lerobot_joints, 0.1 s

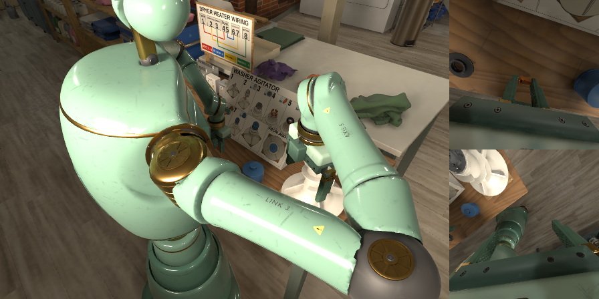R joints 112 64 -89 138 -112 117 -145, 309 -242 369, 0 0 -100, 0 -100 0, 110. L joints 61 62 -105 129 68 -80 125, 263 255 56, 0 -1 -100, 40 -91 1, 26. Torso joints 376. Base. Camera 14 -573 850, 23 69 -68, 93 -36 -5
{"right_j1.pos": 112.2, "right_j2.pos": 64.5, "right_j3.pos": -89.4, "right_j4.pos": 138.3, "right_j5.pos": -112.3, "right_j6.pos": 116.9, "right_j7.pos": -144.6, "right_grip.pos": 100, "left_j1.pos": 60.6, "left_j2.pos": 62.1, "left_j3.pos": -105.3, "left_j4.pos": 128.8, "left_j5.pos": 68.1, "left_j6.pos": -79.6, "left_j7.pos": 124.7, "left_grip.pos": 24, "t1.pos": 376.2, "forward.pos": 0.0, "left.pos": 0.0, "turn_left.pos": 0.0}

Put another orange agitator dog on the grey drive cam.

{"right_j1.pos": 112.2, "right_j2.pos": 64.6, "right_j3.pos": -89.5, "right_j4.pos": 138.2, "right_j5.pos": -112.3, "right_j6.pos": 116.8, "right_j7.pos": -144.8, "right_grip.pos": 100, "left_j1.pos": 68.9, "left_j2.pos": 58.2, "left_j3.pos": -104.7, "left_j4.pos": 133.1, "left_j5.pos": 79.1, "left_j6.pos": -88.5, "left_j7.pos": 131.9, "left_grip.pos": 0, "t1.pos": 376.1, "forward.pos": -0.3, "left.pos": 0.1, "turn_left.pos": 0.0}
